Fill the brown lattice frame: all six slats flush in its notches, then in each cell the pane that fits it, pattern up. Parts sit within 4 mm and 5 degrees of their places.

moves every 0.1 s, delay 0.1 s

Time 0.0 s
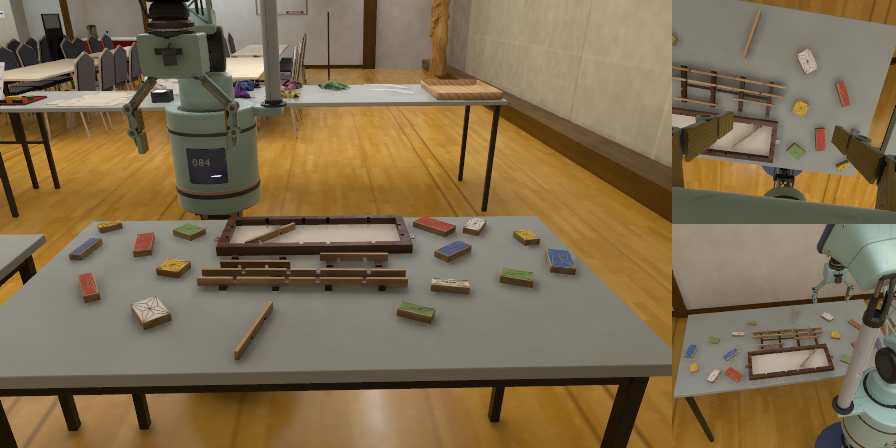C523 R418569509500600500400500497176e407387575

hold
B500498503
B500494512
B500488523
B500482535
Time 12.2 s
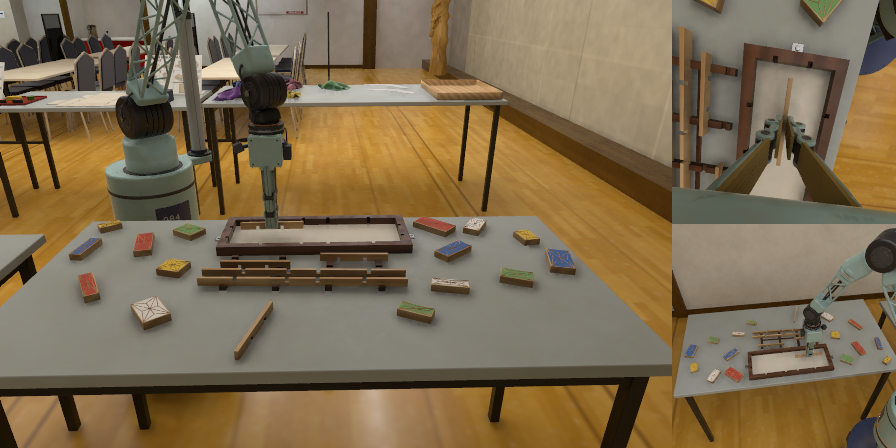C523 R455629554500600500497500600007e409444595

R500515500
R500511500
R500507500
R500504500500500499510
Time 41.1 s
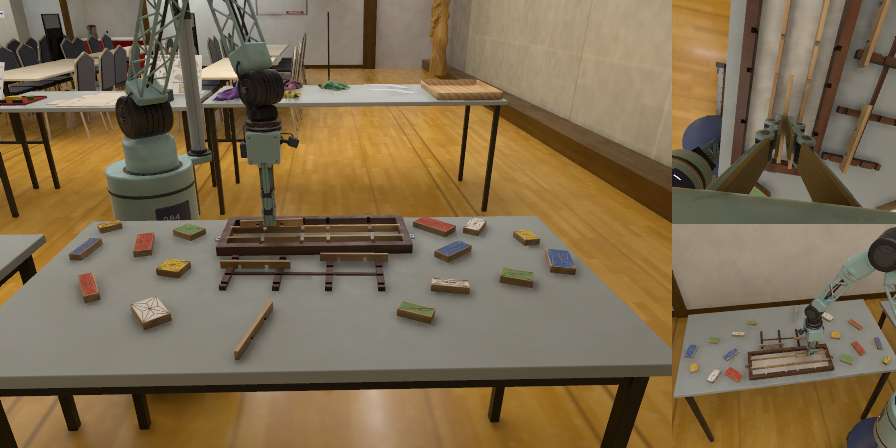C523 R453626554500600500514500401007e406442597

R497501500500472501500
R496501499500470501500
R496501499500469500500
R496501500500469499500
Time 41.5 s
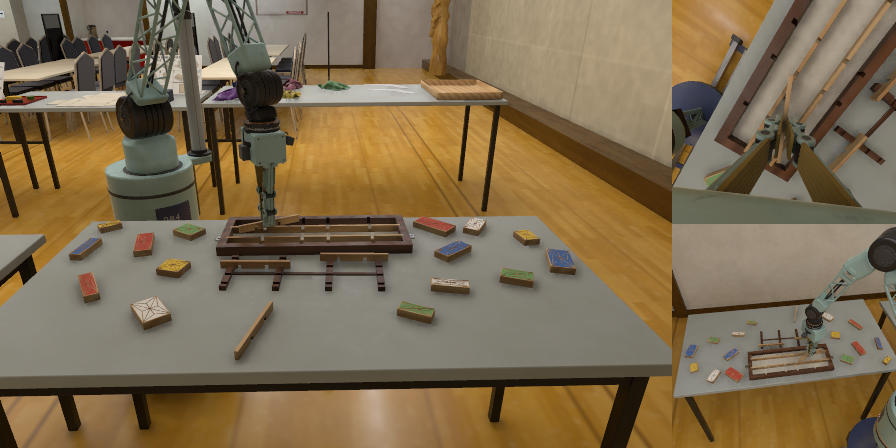C523 R452627554500600500556500417007e406442597

R496502500499469499500
R497502500498469498500
R497501500498469497500
R497500500498471497500
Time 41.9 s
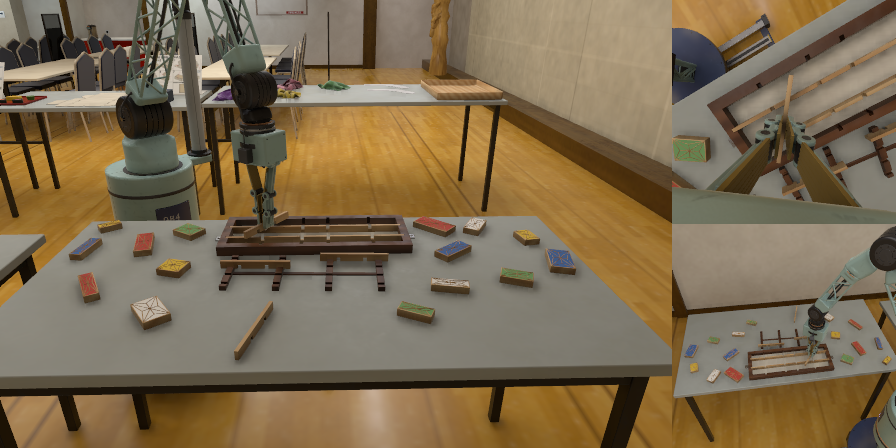C523 R450628554503600498588496453007e404441597

R497501500498472496500
R497502500499474496500
R497501499500476496500
R498501500500482498500
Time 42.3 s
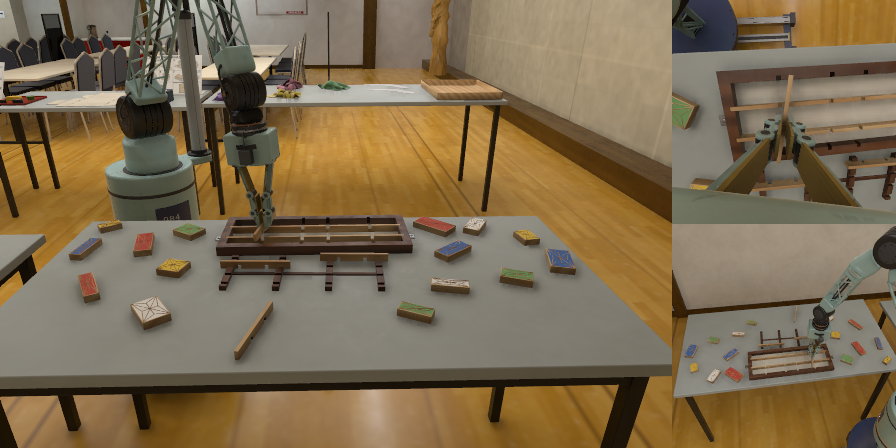C523 R449628553510600499599490491007e401441595

R499501500500488499500
R499501500500494499500
hold
hold
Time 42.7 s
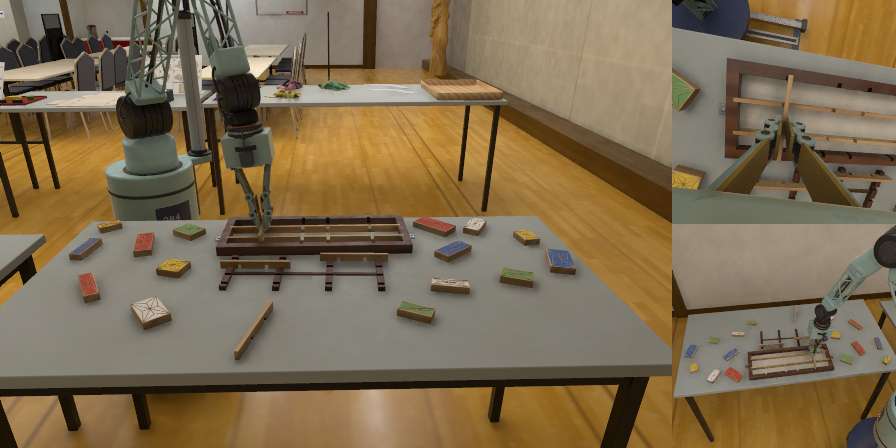C523 R449628553511599500599489502007e400441594

hold
R500500500500499500500
hold
hold
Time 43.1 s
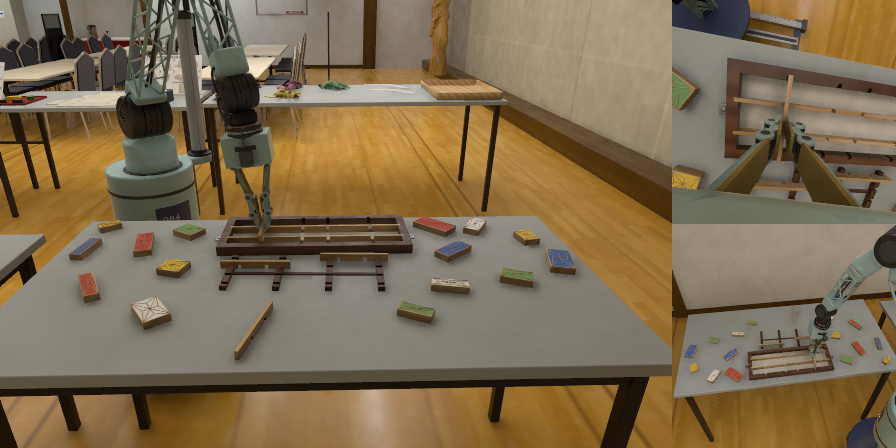C523 R449628553511599500599489503007e400441594

hold
R501502500
R501505499
R501505500
R500503502
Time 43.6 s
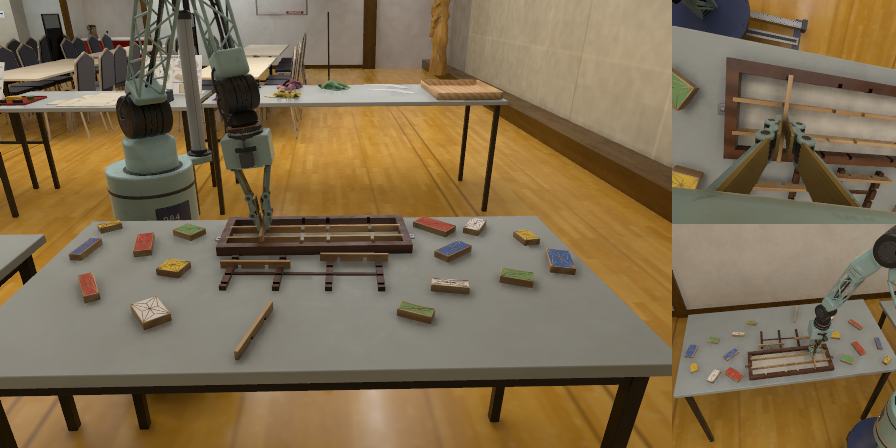C523 R449630553511599500599489503007e401441594

R499502503501499500500
R497502502
R495502501
R496503501501500503500
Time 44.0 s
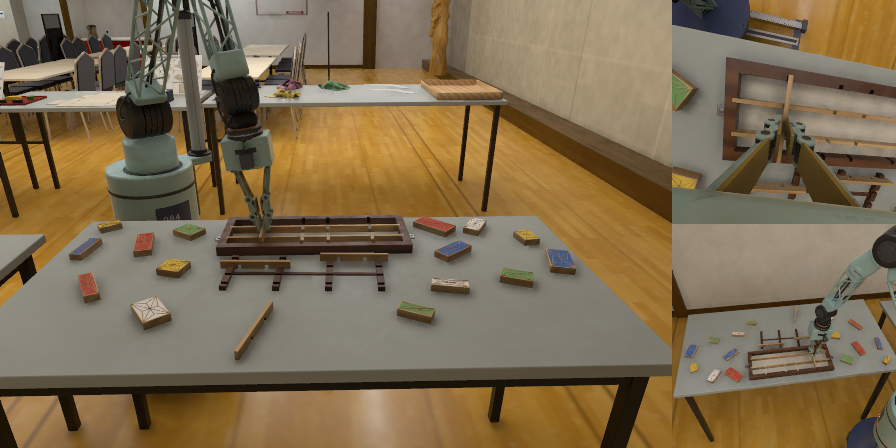C523 R449630554512599500599488503007e401441593

R499504501500500505500
R501506501499499507500
R501507502499499505500
R502505501499500504500
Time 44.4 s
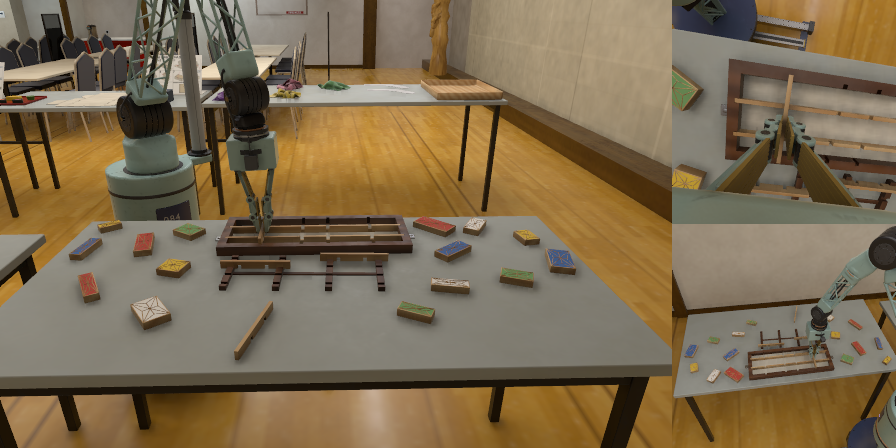C523 R449631554504600501600496503007e404443593

R502503499
R503502497
R503501497
R503501498
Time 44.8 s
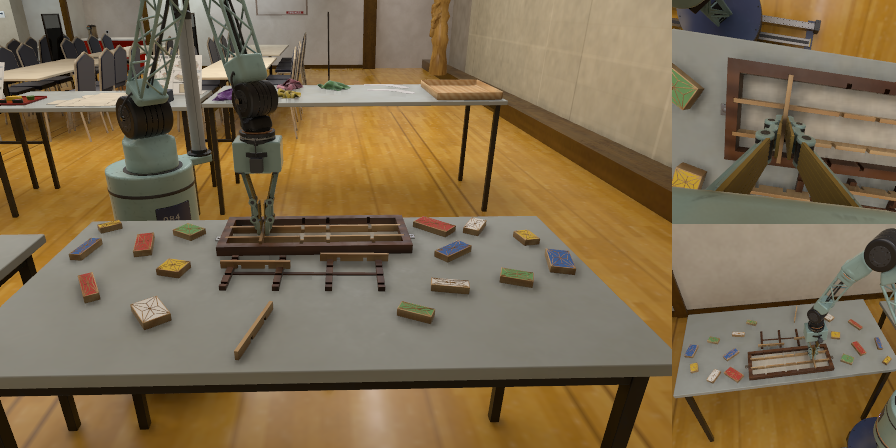C523 R449633554499600500600501503007e408445593

R502502498
R501503500
R500504500
R500505500
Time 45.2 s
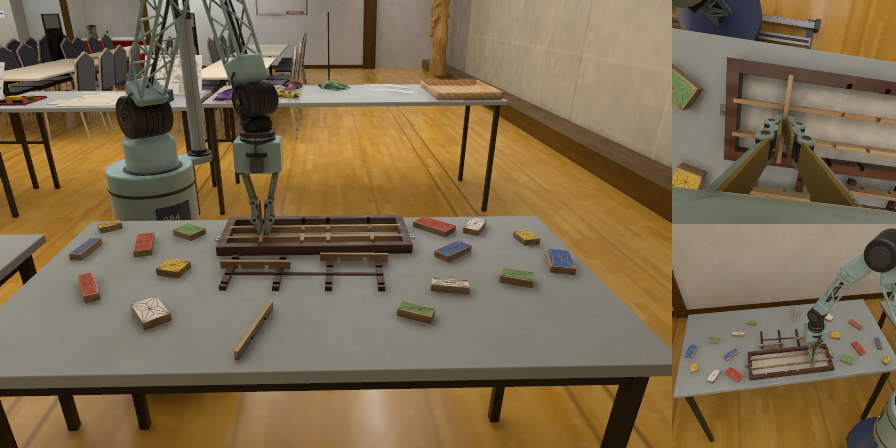C523 R449633554500600499600500503007e408445593

R500506500
hold
R500501500500499500500
hold
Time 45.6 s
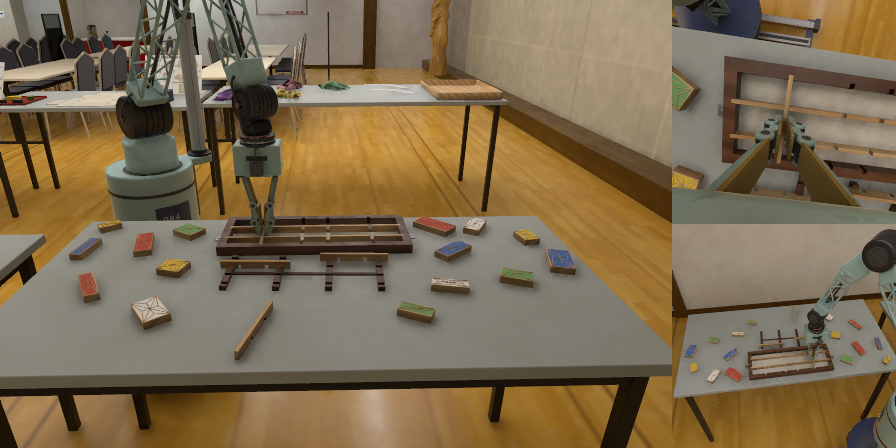C523 R449635554500600500600500503007e409446592

hold
R500500500
R500500500
R500500500500500500500
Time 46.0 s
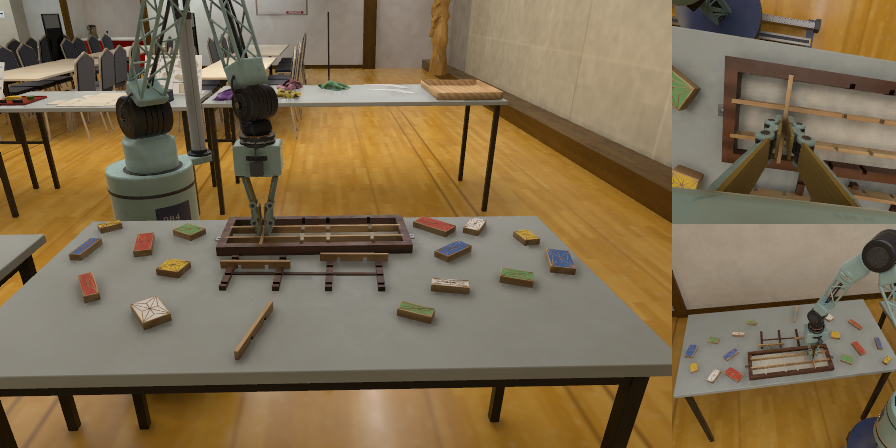C523 R449635554500600500600500503007e409446592

hold
R500500500500500500510
R500500500500500500509
hold
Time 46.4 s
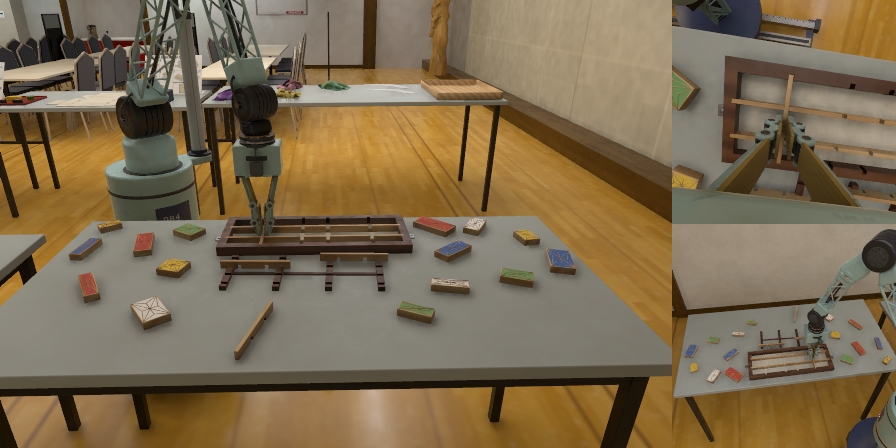C523 R449635554500600500600500503010e409446592

hold
R500499500
R500496500
R500491500
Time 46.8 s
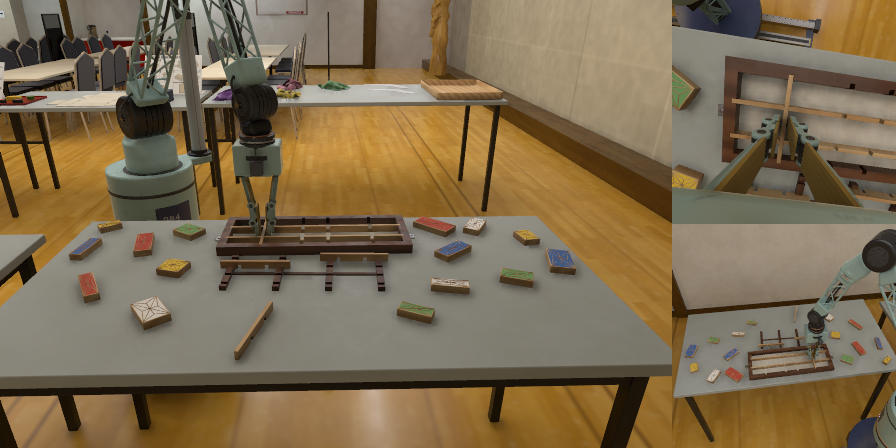C523 R449634554500600500600500503016e408446592

R500485500
R500483499500502500506
R501486493500508500500
R500492485500516500500
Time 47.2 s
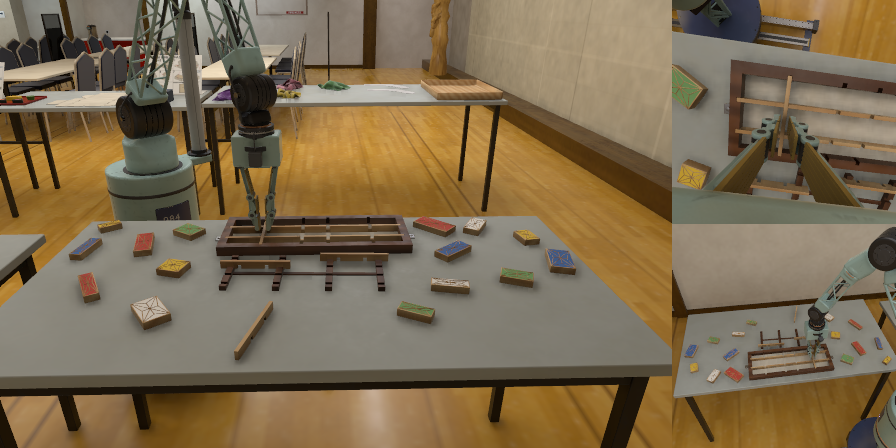C523 R449628552500600500600500498020e404442595

R500495477500524500500
R500495472500530500500
R500497470500532500500
R500499470500532500500
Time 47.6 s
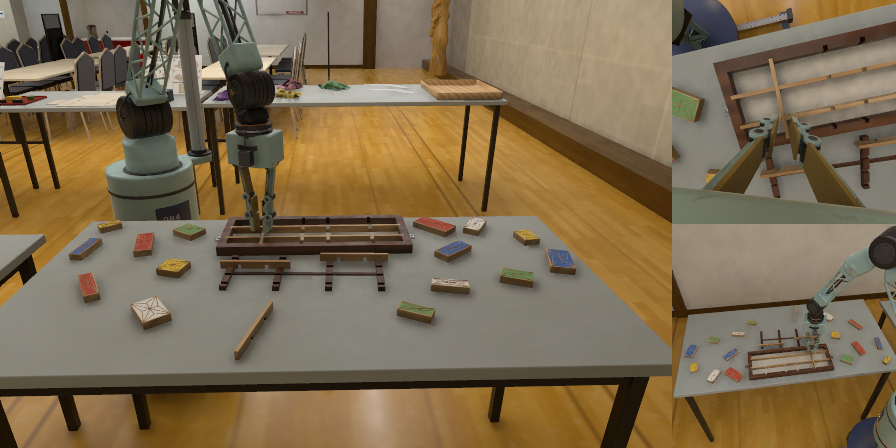C523 R449625541500600500590500457022e403444590

R500500471499532500500
R500500471499532501500
R500500470499532500500
R500501470499532500500
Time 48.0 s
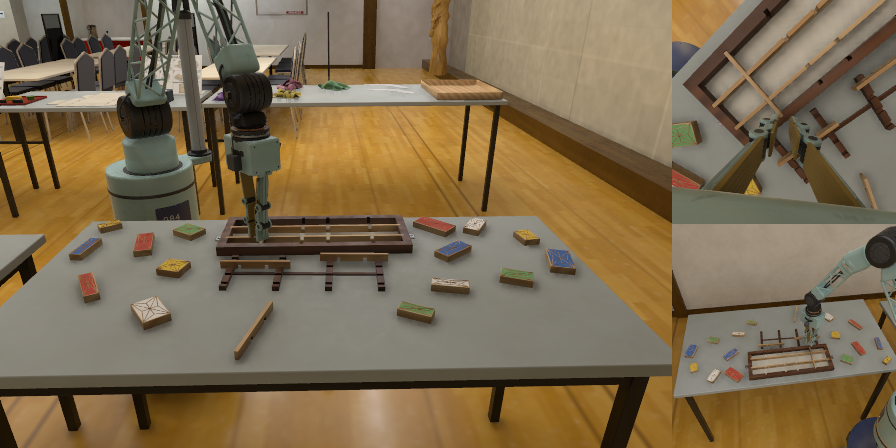C523 R449626528500600501559501419022e402448583

R499501471498532500500
R500503472499531500500
R500505474499527500500
R500505478499523500500
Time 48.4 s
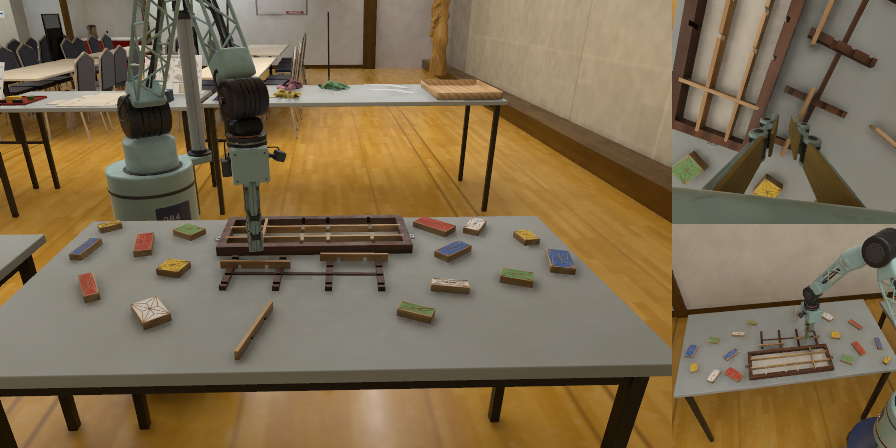C523 R449627516500600501516501401022e402452575

R500505486498516500500
R500504491498509500500
R500502497499504500500
hold
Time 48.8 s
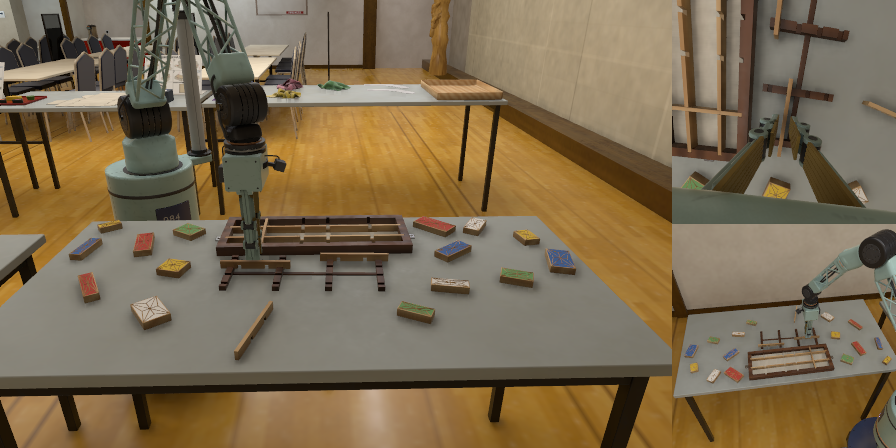C523 R449628511500600501499501400022e403454573

hold
hold
hold
hold
hold
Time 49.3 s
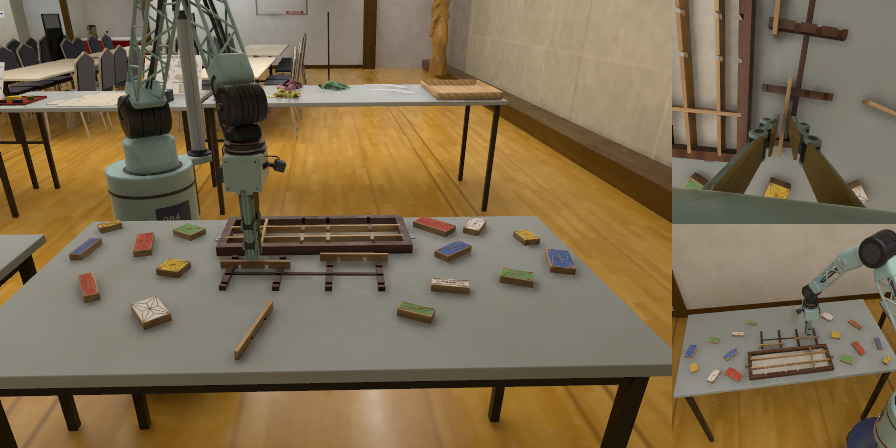C523 R449628511500600500499500400022e403454573

R500505500
R500510500
R500512500
R500511500
R500509500
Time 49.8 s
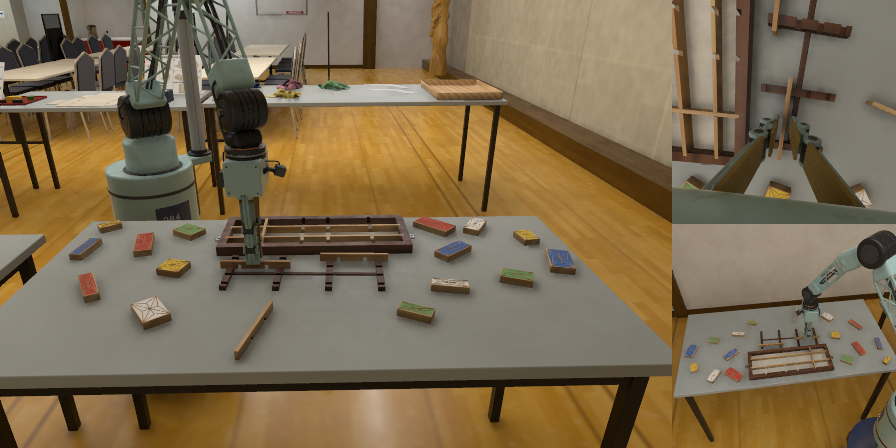C523 R449632511500600500499500400022e405456571

R500506500
hold
hold
R500500500500500500478
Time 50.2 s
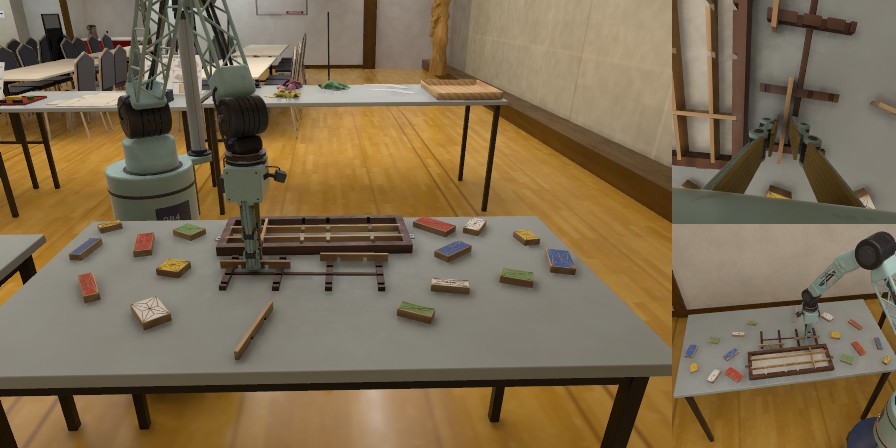C523 R449634511500600500499500400022e405457570

hold
hold
hold
hold
hold
